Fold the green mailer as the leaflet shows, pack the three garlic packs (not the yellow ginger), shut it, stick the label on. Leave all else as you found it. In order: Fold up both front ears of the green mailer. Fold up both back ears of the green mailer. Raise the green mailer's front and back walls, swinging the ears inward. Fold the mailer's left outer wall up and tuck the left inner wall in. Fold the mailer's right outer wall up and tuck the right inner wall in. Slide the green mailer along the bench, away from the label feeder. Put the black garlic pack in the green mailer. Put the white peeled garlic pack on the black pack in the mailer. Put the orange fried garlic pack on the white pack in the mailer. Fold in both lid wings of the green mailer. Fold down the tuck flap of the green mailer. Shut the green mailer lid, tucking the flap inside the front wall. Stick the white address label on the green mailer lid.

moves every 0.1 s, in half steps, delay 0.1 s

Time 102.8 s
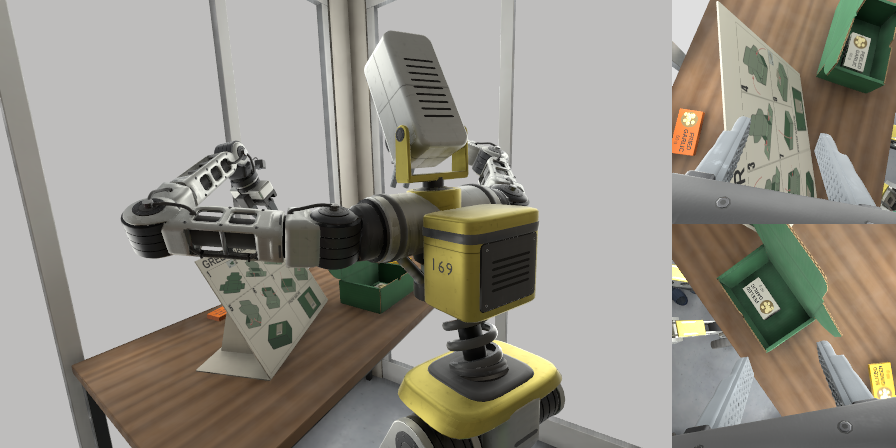C509 R552516539466593483454500589060e616499504 L446531473527585545583503445058e419515386

L367502476504496499500
L367500478504496499500
L369502480506496499496
L378508484506496499500
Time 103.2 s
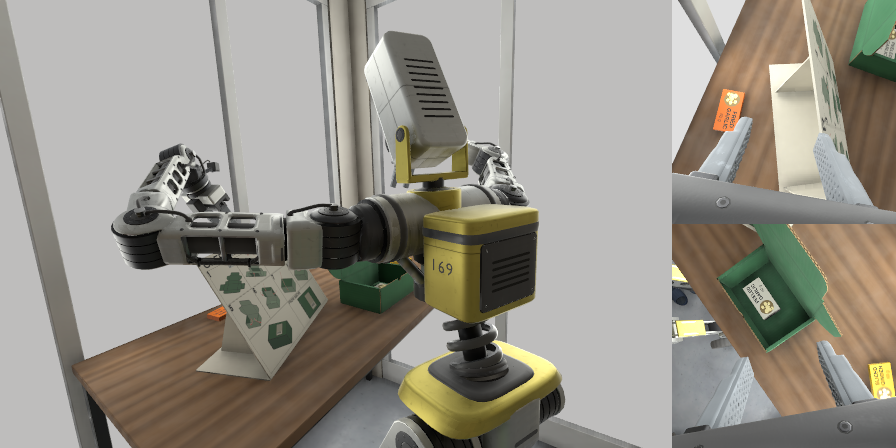C509 R552516539466593483454500589060e616499504 L417530468527583549585504447054e419518380

L389516488508496498495
L410528498509494496500
L430542506511490496494
L453558518515488495500
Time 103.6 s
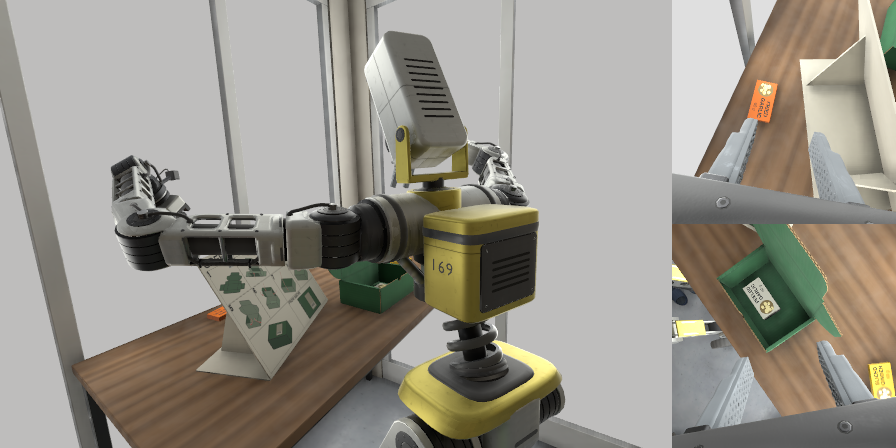C509 R552516539466593483454500589060e616499504 L395535466528579555587504451043e419519382

L469572527517486492493e503522483
L489584535519486492500
L504592540521484492493
L513598542522484489500
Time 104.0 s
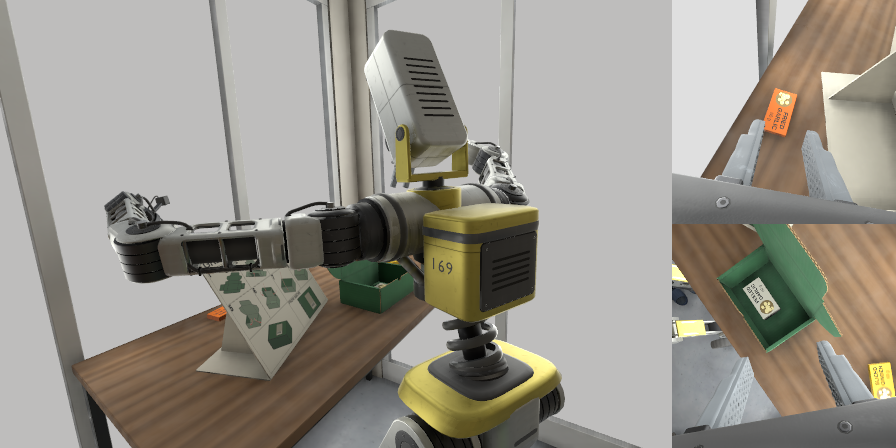C509 R552516539467593483454500589060e616499504 L390551472526569568592505460029e419524380

L513600542524482489492
L513600544524482489500
L513598542524484489493
L513594542523484491500
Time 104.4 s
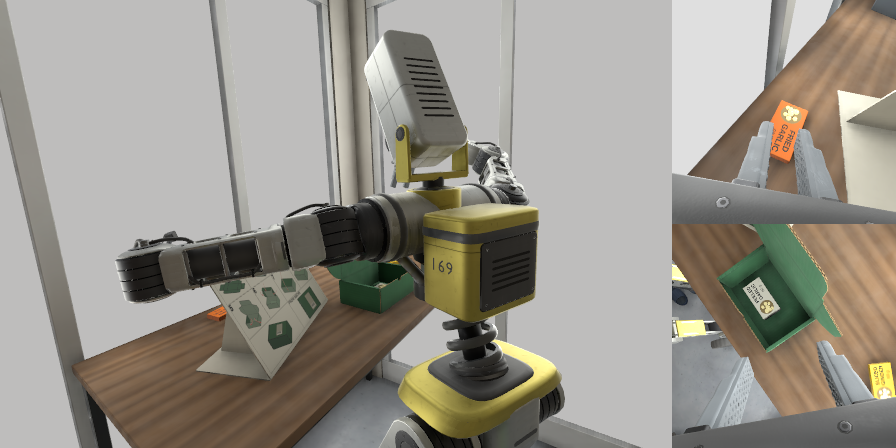C509 R552516539466593483454500589060e616499504 L393573482521554581596503473014e420532377

L510588537521484492500
L508566527515488493500
L503542516509492496500
L502516508
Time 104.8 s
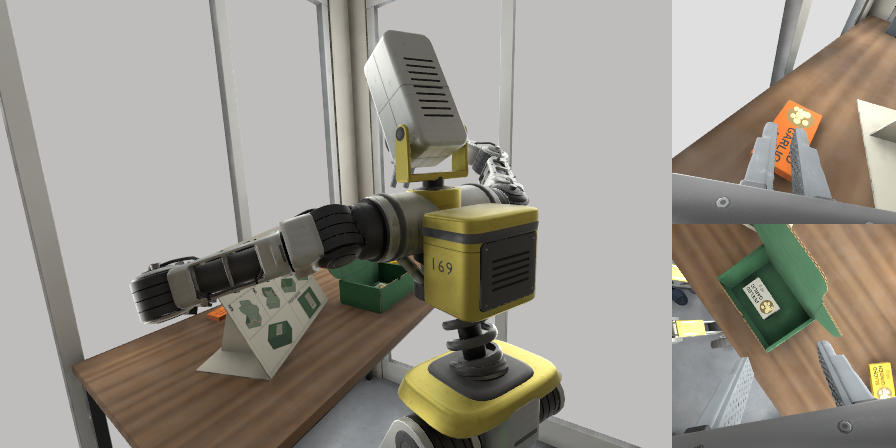C509 R552516539467593483454500589060e616499504 L394590488516542589598500483014e421543381

L501506504502500500497
L500500502500500500500
L500500500
hold
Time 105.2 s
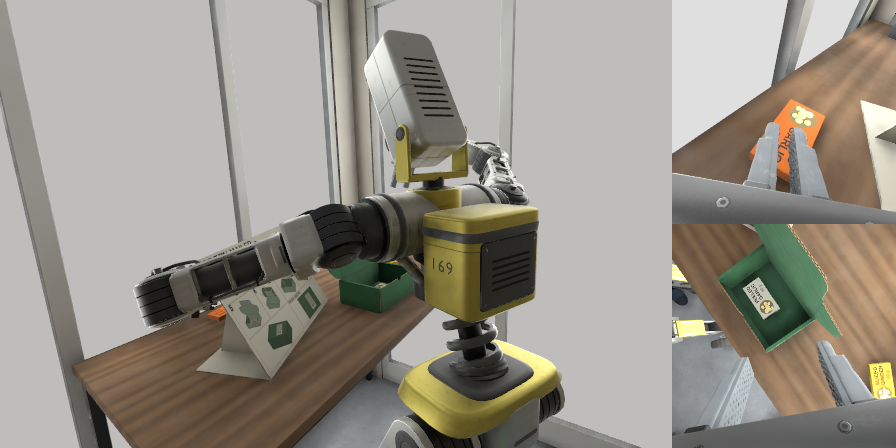C509 R552516539467593483454500589060e616499504 L395591489515541590599500483011e422545382

hold
hold
L502508500
L502518500
L502532502e502508510
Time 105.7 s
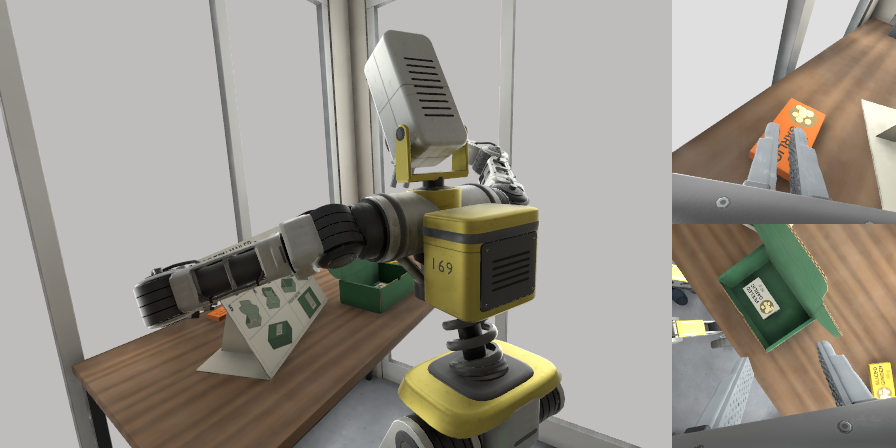C509 R552516539466593483454500589060e616499504 L395592489515541590599500483011e422545382

L502540502e503516514
L502534502
L502524500
L500514500
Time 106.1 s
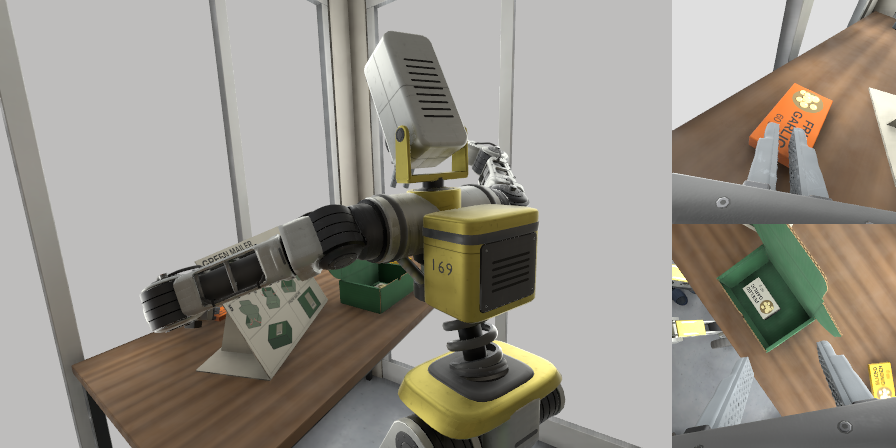C509 R552516539467593483454500589060e616499504 L395599489515541590599500483011e423548384

hold
L502510500
L500510498
L498510490
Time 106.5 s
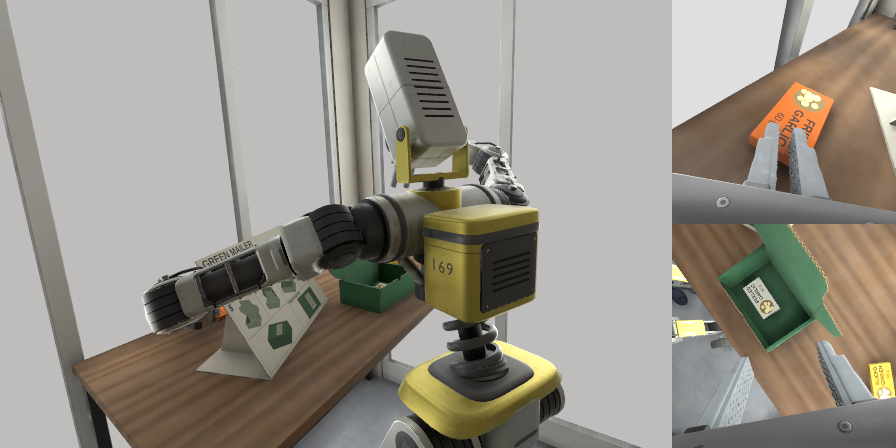C509 R552516539466593483454500589060e616499504 L395600490515540590599500484011e423549384

L496510480498502500500
L490510463
L486510450498504500500
L482508440498504500500
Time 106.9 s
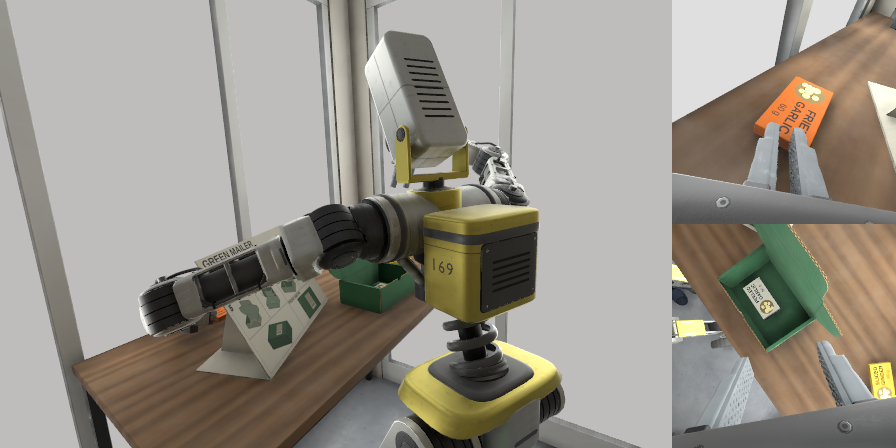C509 R553516539466593483454500589060e616499504 L394600484516539591598500483011e423549382

L481508439496504501500
L479508437496504501500
L479508437498504500500
L481508439498504500500
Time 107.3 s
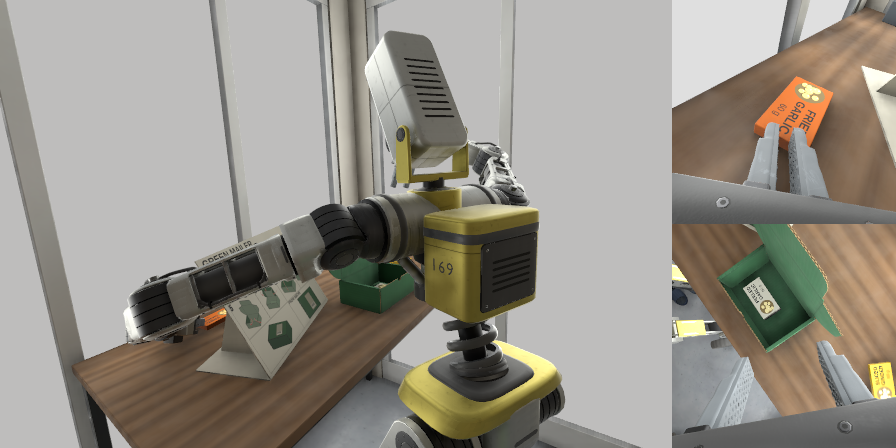C509 R553516539466593483454500589060e616499504 L389600472519540590598500480011e423547375

L481508439496504501500
L481508437496504501500
L481508437498504500500
L481508439498504500500
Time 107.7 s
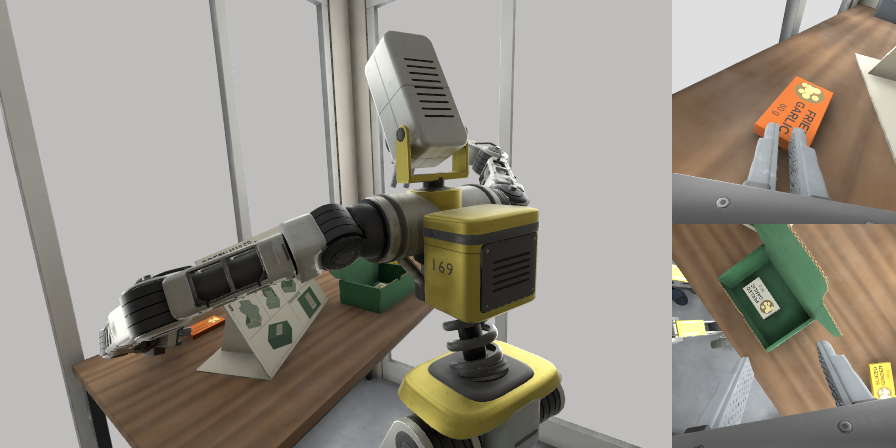C509 R553516539466593483454500589060e616499504 L385600459521540589597500477011e423544371

L482508444496504501500
L488508460
L492506473
L497506486498502500500
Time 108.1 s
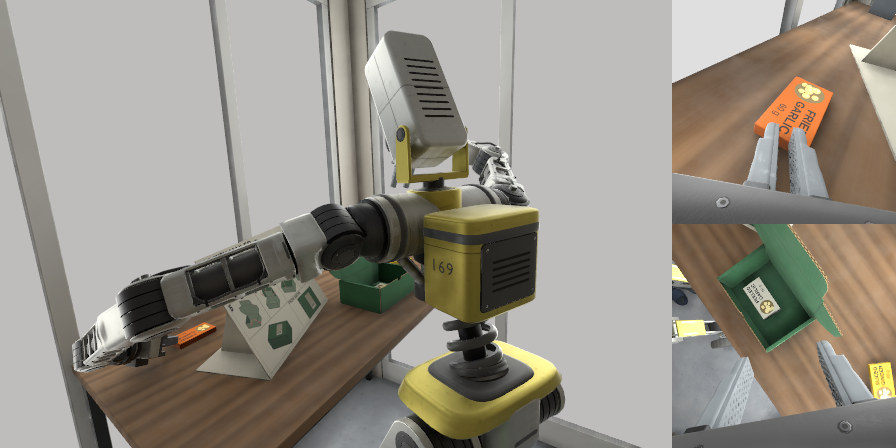C509 R553516539466593483454500589060e616499504 L382600448523540589597500475011e424543368

L499506494
L500498498
L502486500496500503507
L503468504493502504500
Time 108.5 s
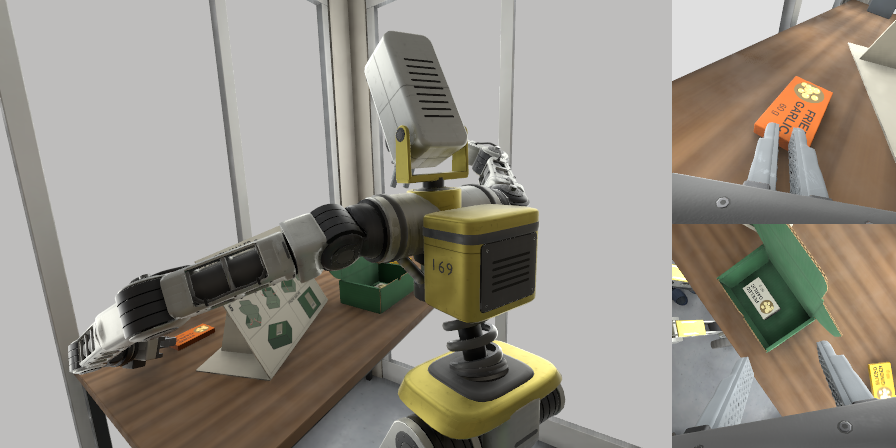C509 R552516539467593483454500589060e616499504 L382600448523540589597500475014e424543368

L506456509487506505521
L510464518471514510500
L515476525459518517521
L516482529453520520500
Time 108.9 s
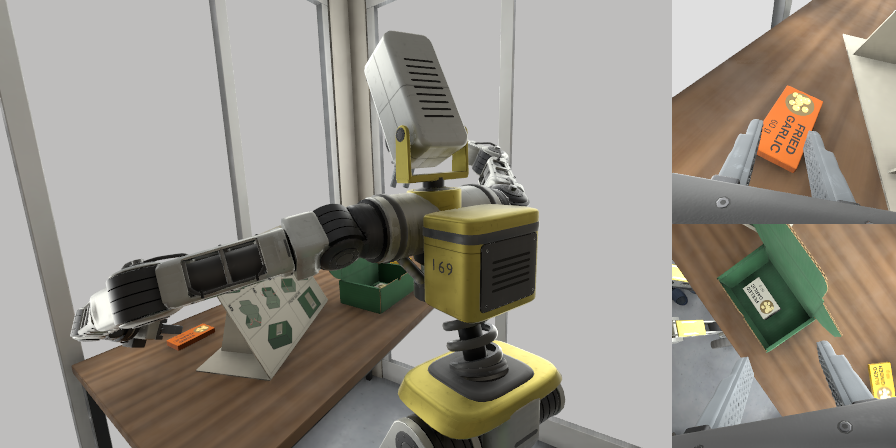C509 R552516539467593483454500589060e616499504 L383592450526555579595501468054e423537366

L516482527453520520518
L513484526455520519500
L511486522459518519507
L507490515468512513500
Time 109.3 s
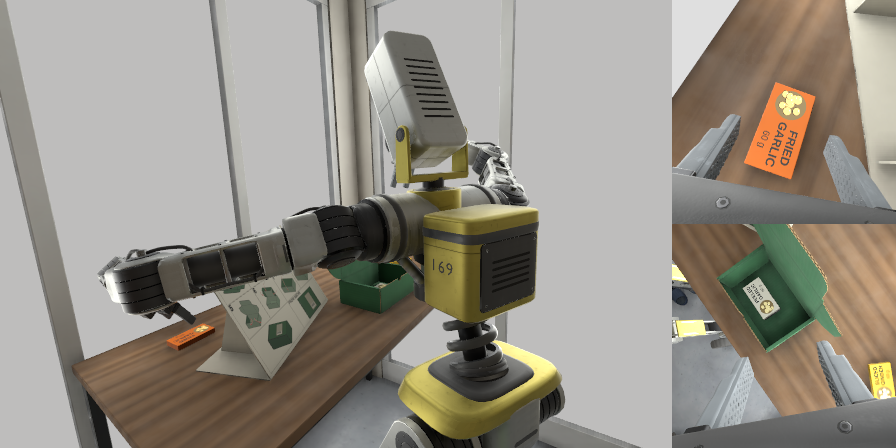C509 R552516539467593483454500589060e616499504 L387588456526581553589502454085e421535373

L504494509479506508500
L501498504491504504500
hold
hold
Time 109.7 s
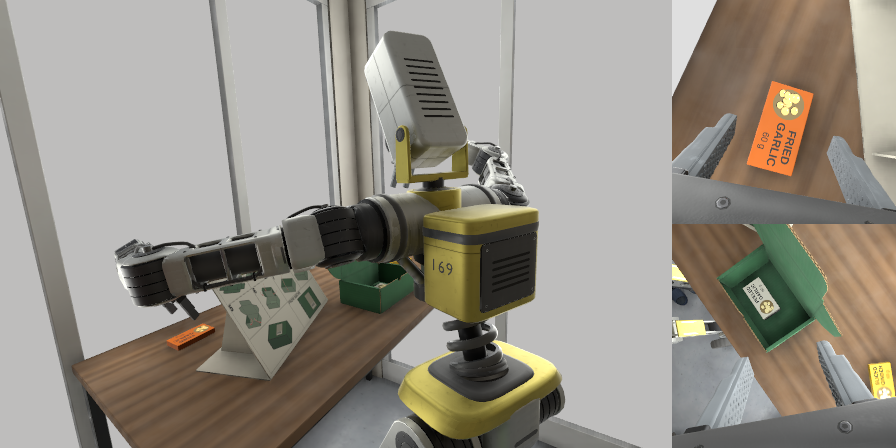C509 R552516539467593483454500589060e616499504 L388587458524588540586500449085e420535380

hold
L502504502500504500500
L505510505500508500500
L507526507500510500500
L507540507500510500497e499508516
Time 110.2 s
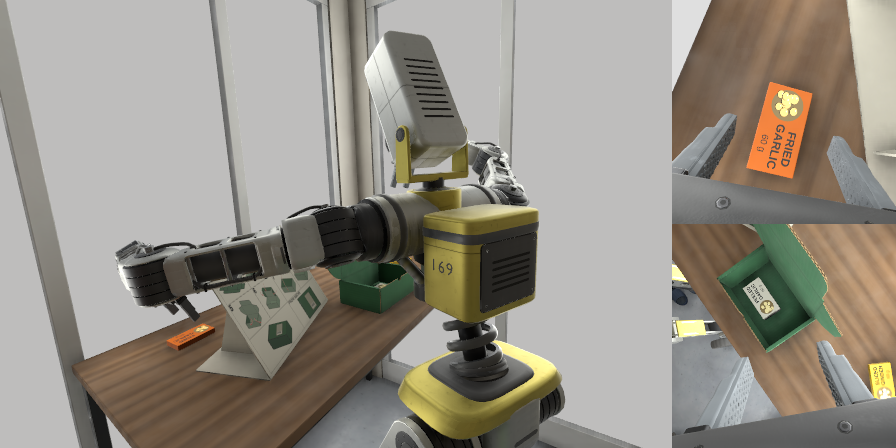C509 R552516539467593483454500589060e616499504 L388588459525588539584500446085e420535381

L503552504500508500500
L500556502500504500497
L500550500500500500500
L500536500500498500497
